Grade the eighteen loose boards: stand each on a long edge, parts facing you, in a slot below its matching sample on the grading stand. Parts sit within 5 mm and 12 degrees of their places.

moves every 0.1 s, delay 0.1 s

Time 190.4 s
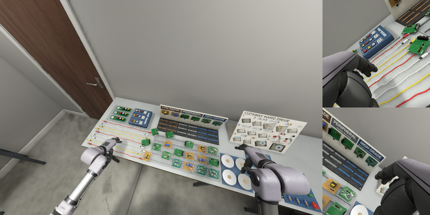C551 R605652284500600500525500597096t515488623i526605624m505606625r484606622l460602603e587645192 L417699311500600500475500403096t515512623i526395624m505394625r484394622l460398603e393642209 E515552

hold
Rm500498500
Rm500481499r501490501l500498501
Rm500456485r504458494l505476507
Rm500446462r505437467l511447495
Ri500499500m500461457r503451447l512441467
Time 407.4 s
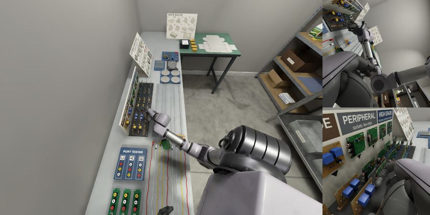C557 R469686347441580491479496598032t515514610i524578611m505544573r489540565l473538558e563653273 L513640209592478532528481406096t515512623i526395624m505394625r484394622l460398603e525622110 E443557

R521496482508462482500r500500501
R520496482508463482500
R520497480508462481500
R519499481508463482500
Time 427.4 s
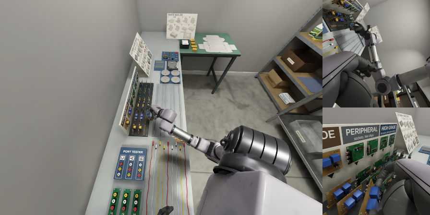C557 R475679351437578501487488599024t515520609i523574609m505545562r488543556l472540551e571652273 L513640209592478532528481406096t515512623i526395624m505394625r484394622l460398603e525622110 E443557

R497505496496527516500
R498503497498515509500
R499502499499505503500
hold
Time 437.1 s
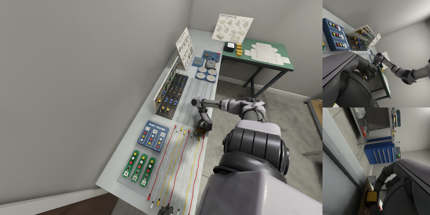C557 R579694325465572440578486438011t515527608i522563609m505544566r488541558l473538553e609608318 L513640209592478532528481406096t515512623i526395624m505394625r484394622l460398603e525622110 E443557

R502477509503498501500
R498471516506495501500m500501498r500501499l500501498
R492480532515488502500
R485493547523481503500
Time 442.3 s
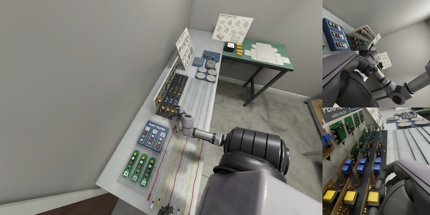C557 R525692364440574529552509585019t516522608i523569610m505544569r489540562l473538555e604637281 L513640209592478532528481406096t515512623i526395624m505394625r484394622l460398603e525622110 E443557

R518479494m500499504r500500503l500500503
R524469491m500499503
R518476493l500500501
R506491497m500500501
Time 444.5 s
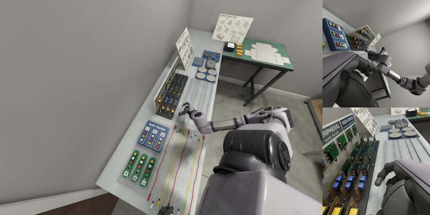C557 R538674359440574530552509585035t516512612i524581614m505543574r489540566l473537559e624603303 L513640209592478532528481406096t515512623i526395624m505394625r484394622l460398603e525622110 E443557

done
